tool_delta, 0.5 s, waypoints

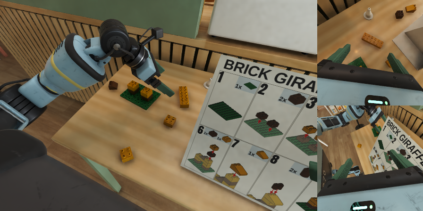R 204 161 93, -64 57 51, 63 1 78, 110. L 21 339 399, 61 77 16, 23 1 -97, 110. Base. Camera 436, 0 76 65, 100 0 0

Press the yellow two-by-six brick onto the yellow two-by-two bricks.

R500500500 L526506552481499522500 B500500500
